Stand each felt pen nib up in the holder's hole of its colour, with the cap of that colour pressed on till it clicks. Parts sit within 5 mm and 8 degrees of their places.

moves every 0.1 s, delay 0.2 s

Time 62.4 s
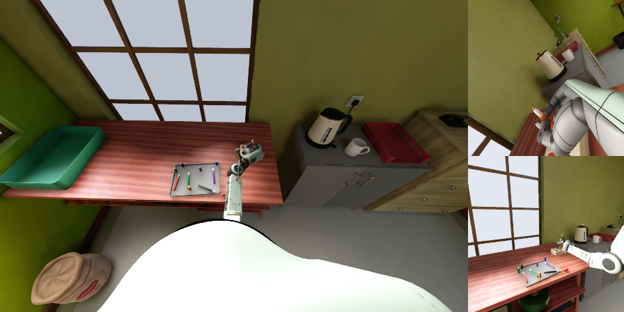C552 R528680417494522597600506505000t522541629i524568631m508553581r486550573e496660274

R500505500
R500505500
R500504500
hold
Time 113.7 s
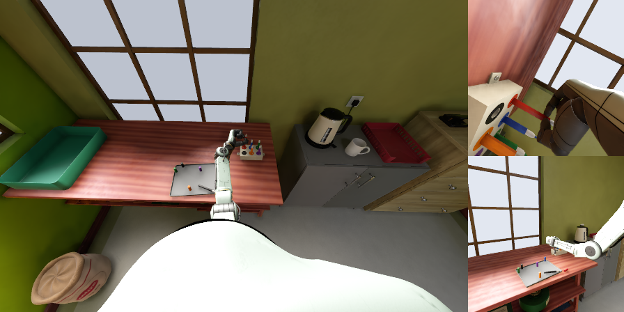C552 R519679432589519541458502591000t523541628i525567631m508554577r486551569e490650297

R499502498503500499500
R498501497502500499500
R499501498501499499500
hold
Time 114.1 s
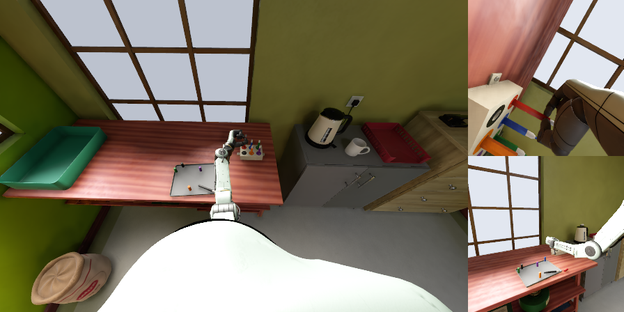C552 R519679432589517542458499591000t522541628i525567631m508554577r486551569e489650296

hold
hold
R499506498502501499500
R499511496503501499500
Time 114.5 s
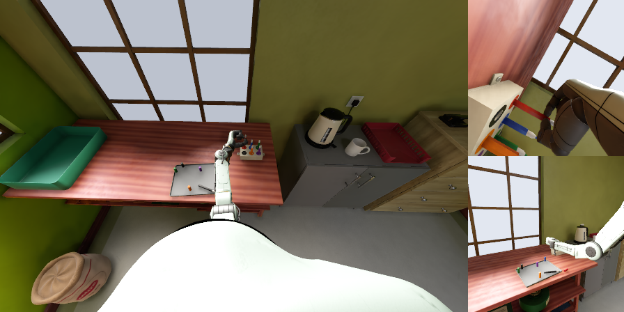C552 R519679432589516543457499590000t522541628i525567631m508554577r486551569e490650296

R498513496502500499500
R499513498502500499500
R499510499
R499507499501500499500t501502499i500497498
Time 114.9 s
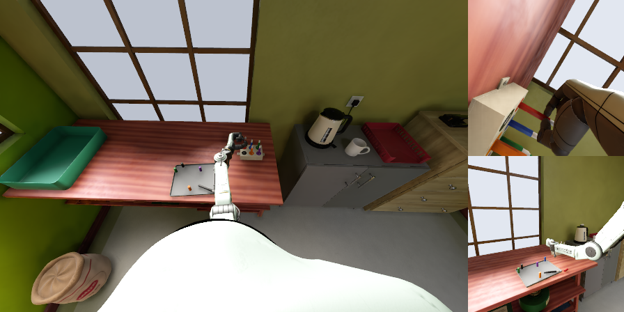C552 R518684430590513542458497591000t523541628i525567631m508554577r486551569e489650296

R500505499t500501500i500499499
Rt500499500i500501500
hold
Rt500498500i500501500
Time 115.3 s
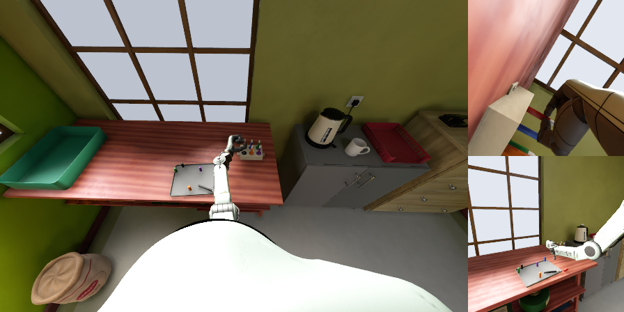C552 R518687430590512543458496590000t522541628i525567631m508554577r486551569e489650297

Rt500498500i500501500
Rt500496500i500504500
R500500500t500494501i499509500m500499504r500499503
Rt500495500i499508499m500500507r500499506
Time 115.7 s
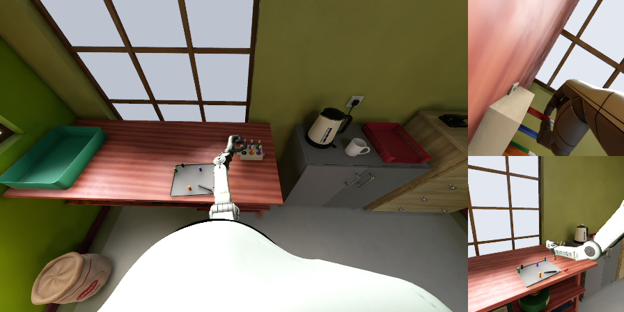C552 R518687430590512542458496591003t522539628i525568631m508554577r486551569e489650297

Rt500498500m500500507r500498508
Rt500501500m500500507
Rm500499505r500499504
Rm500499504
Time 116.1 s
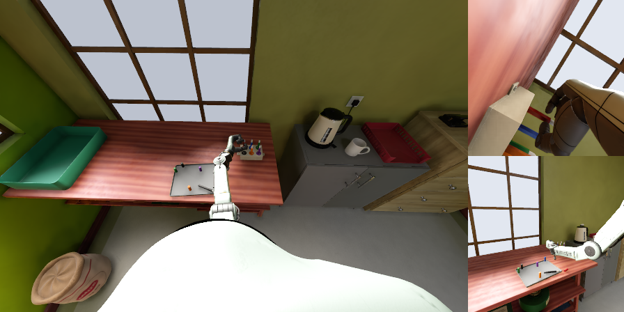C552 R518687430590512543458496591012t522534628i524577631m508553584r487549576e489650297

Rr500499502
hold
R498499499r500500501
R490495496499500501500
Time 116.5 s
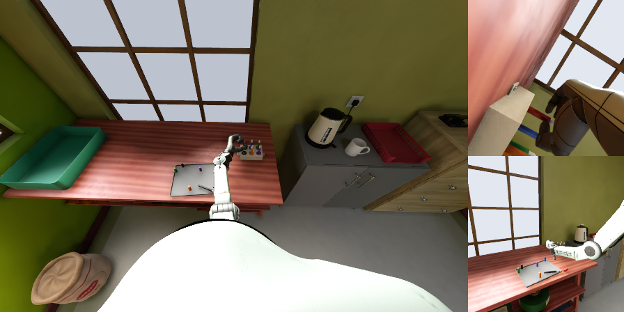C552 R518687430590512543458496591010t522536629i524577631m508552589r487548580e489650297

R481491492499500503500
R474490490498501507500
R472491490497502511500
R473494486496502514500
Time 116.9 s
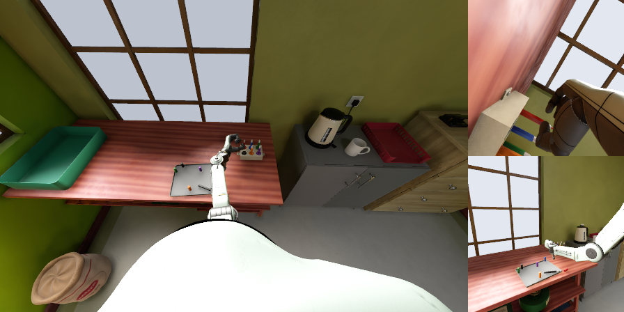C552 R511684427589518542458495591010t522536629i524577631m508552589r487548580e487652293

R477498478495501516500
R481499471494501517500
R486500467494502517500
R490502465494502517500t500498500i499502500
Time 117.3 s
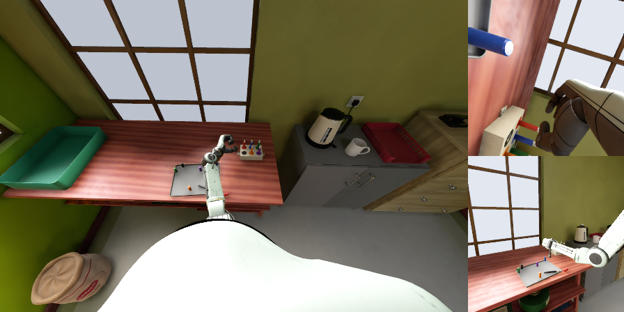C552 R500683417583541538461492592010t522536629i524577631m508552589r487548580e485656284

R492505464494502517500
R494506464495503517500
R496506464495503517500
R497506464494503517500
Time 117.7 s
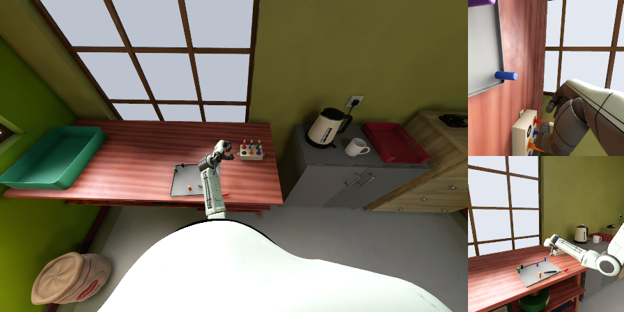C552 R495686401570564532466491594013t522534629i523579631m508552589r487548580e488660272

R497506464494503517500
R498507463494503517500
R499509463494503517500
R500509464494503517500
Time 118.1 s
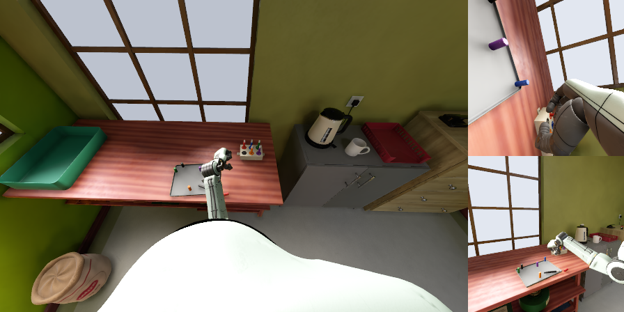C552 R492689385551582524471490595013t522534629i523579631m508552589r487548580e491663261

R500509464493502517500
R500509464493502517500
R500510463494503517500
R500511463494503517500
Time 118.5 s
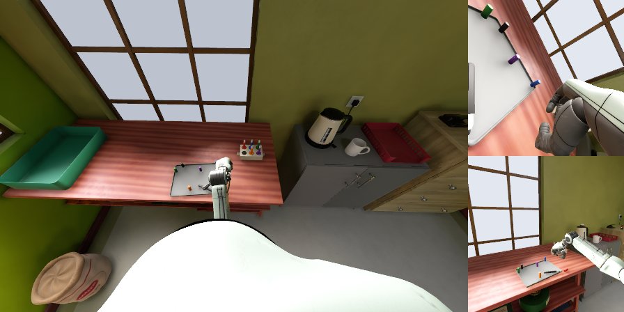C552 R490694369529595515475492597013t522534629i523579631m508552589r487548580e494664249

R500512464494503517500
R500513468494502516500
R500513475495502513500
R501511483496501509500
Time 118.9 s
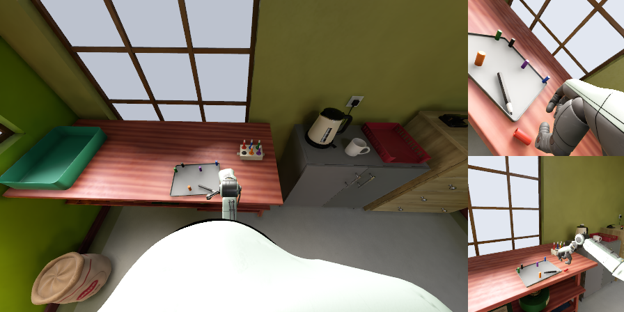C552 R488699353504600507481494598013t522534629i523579631m508552589r487548580e494664236

R501509490498501505500
R500506496499501503500
R500504499
hold
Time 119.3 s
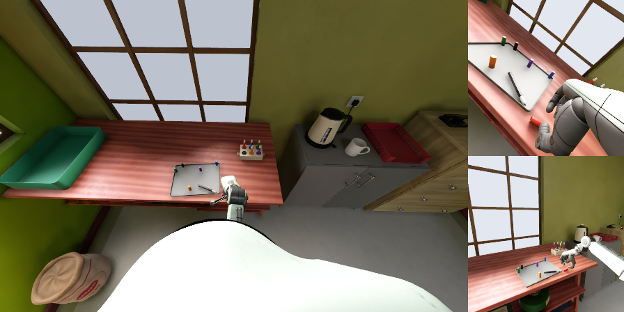C552 R488703347494600504483495598013t522534629i523579631m508552589r487548580e493664232

hold
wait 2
R500508499500499499500
R500516499500498498500
R499517499
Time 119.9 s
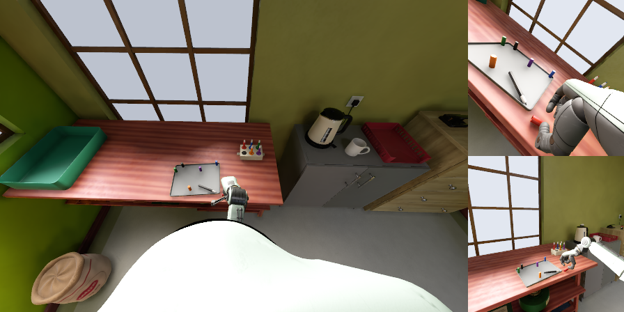C552 R488704347494600504483495598013t522534629i523579631m508552589r487548580e493664232

R500513499
R500509500
R500506500
hold
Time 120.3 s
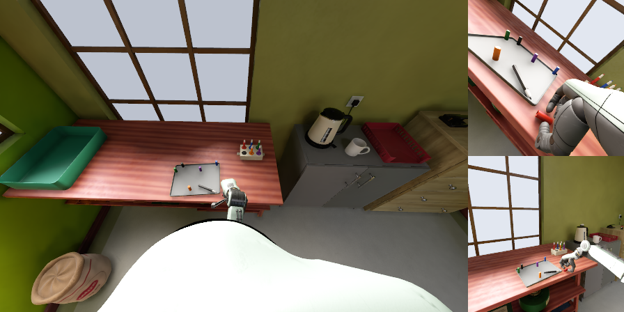C552 R488710347496600503481496598013t522534629i523579631m508552589r487548580e493664231

hold
Rt500501501i500498500
Rt500505500i501495500
hold
Ri501495500
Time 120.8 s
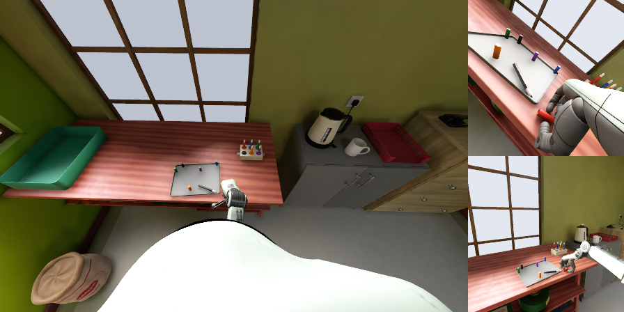C552 R488711347496600503481496598012t522534628i523578631m508552589r487548580e493664231

Ri500495500
Rt500501501i500495500
Rt500501501i500495501
Rt500498500i500499500
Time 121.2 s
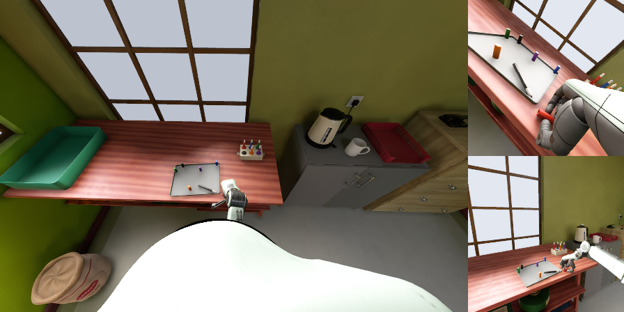C552 R488711347496600503481496598004t522539628i524572630m508552589r487548580e493664231

Rt500500499i500498499m500500498r500500498
Rt500502498i500498498m500500496r500500496
Rt501504499i501497499
Rm500500496r500500496
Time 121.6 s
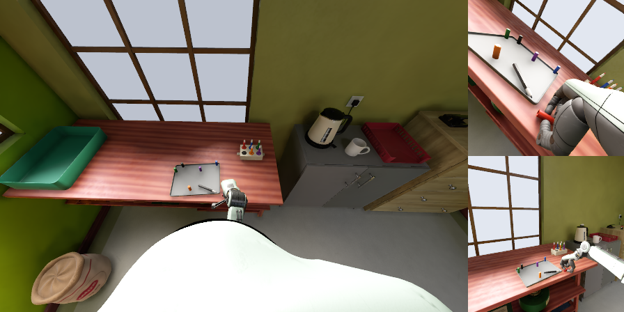C552 R488711347496600503481496598004t522538628i524570630m508552588r487549579e493664231

Rm500500496r500500497
Ri500497499m500500496r500500497
Rm500500496r500501497
hold
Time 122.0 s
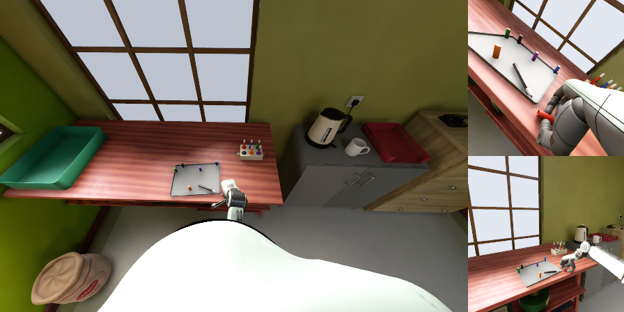C552 R488711347496600503481496598003t522539628i525570630m508552583r487549574e493664231

R500498500m500501497r500501497
R500495500
R500492501
R500491500t500504499i501496499r500501499
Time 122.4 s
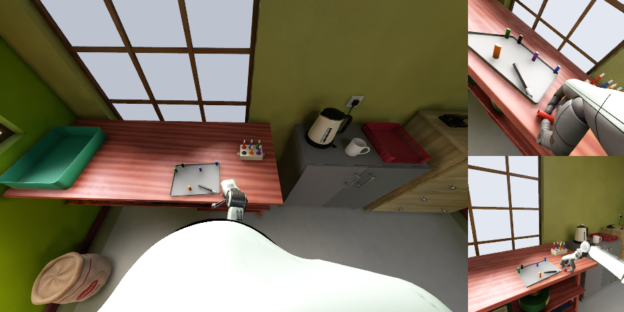C552 R488711347496600503481496598003t523539628i524570630m508553579r487550571e493664231

R500491500
R500491500
R500493500
R500496500
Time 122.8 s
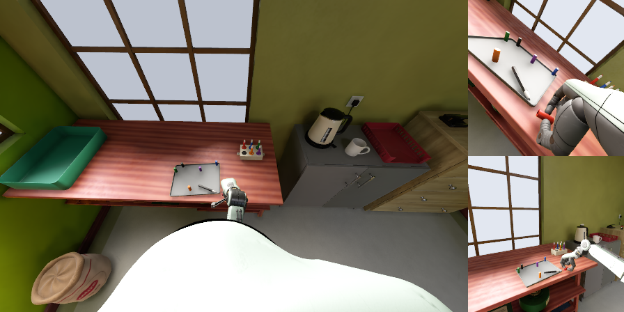C552 R488706347496600504481496598003t522539628i525569631m508553578r487551569e493664231

hold
hold
hold
R500495500500500499500
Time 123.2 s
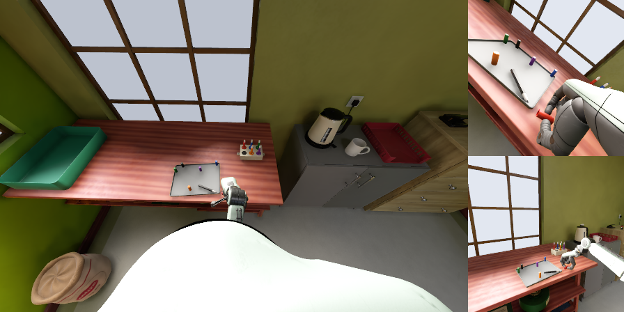C552 R488705347496600503481496598003t522539628i525569631m508553578r487551569e493664232

R500488501501500498500
R500483505502500494500
R501480510503500490500
R503478519504500487500
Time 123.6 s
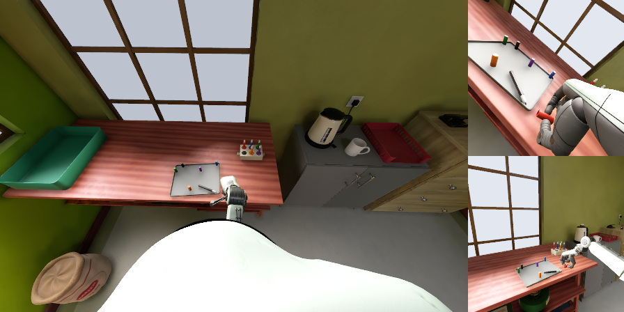C552 R488701348500600505481495598003t522539628i525569631m508553578r487551569e494664232

R505478526505499484500
R506480530505499483500
R506482532505499483500
R506484533506499483500
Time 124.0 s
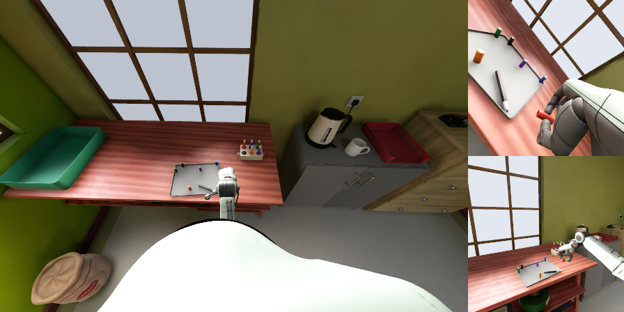C552 R492690360526596513478493597003t522539628i525569631m508553578r487551569e495665242

R507485532506499483500
R508486533506500483500
R508487534506500483500
R508488534506499483500
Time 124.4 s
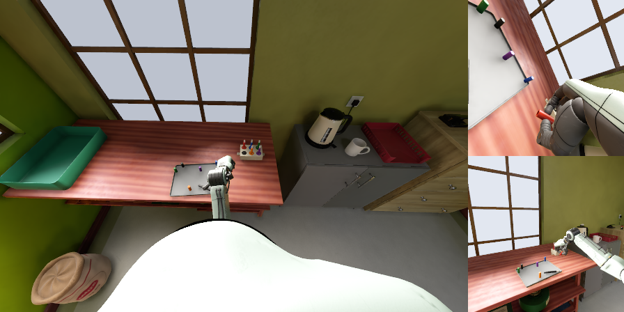C552 R496684374547586520476491597003t522539628i525569631m508553578r487551569e493664254

R509488533506499482500
R510489533506499483500
R510489533506499483500
R511490533506499483500
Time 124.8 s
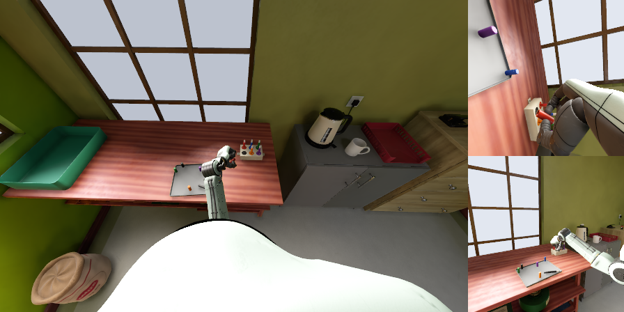C552 R501677389567569527473490596003t522539628i525569631m508553578r487551569e490662265

R511491534506499483500
R512492534506499483500
R513492534507499483500
R515493533507498483500
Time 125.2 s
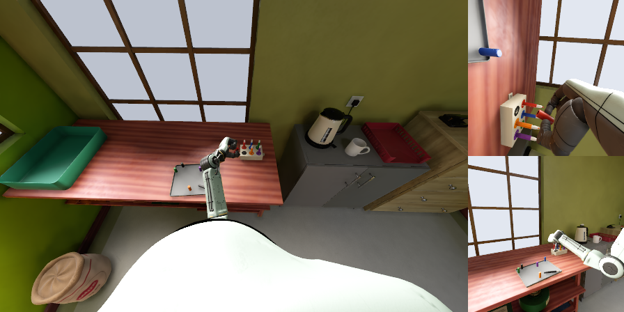C552 R507672404583547532469490595003t522539628i525569631m508553578r487551569e488660275

R516494533506499483500
R516496532505499483500
R516498531505499484500
R514503527505499487500
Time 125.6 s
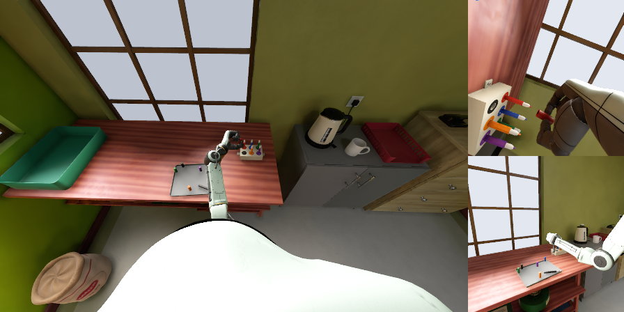C552 R514667421592517536465490593003t522539628i525569631m508553578r487551569e487655286

R512508521504499489500
R508510512502499492500
R504509505501499496500
R502505502501499498500t501503499
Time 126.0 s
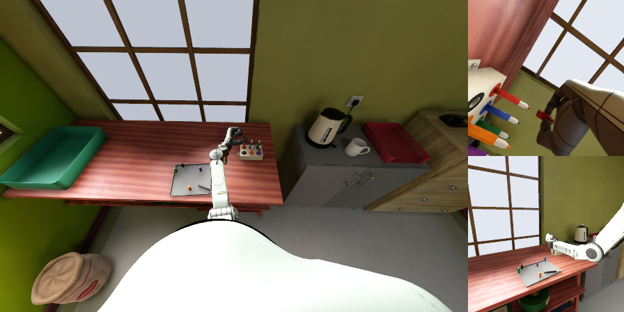C552 R518669429593501537463491593003t522539628i525569631m508553578r487551569e488651295

R501503500
hold
hold
hold
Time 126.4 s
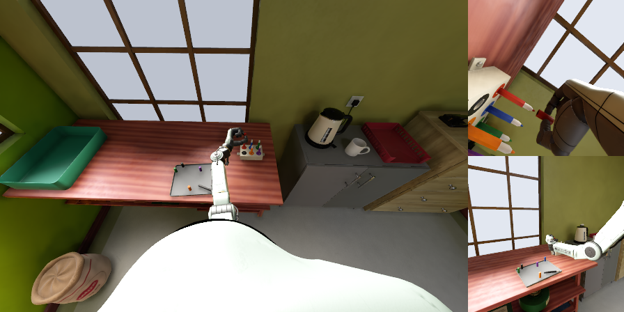C552 R519670429593500538462491592003t523539628i525569631m508553578r487551569e488650296

R500504500501500500500
R500507500502500500500
R500508500
R500508500
R500509500
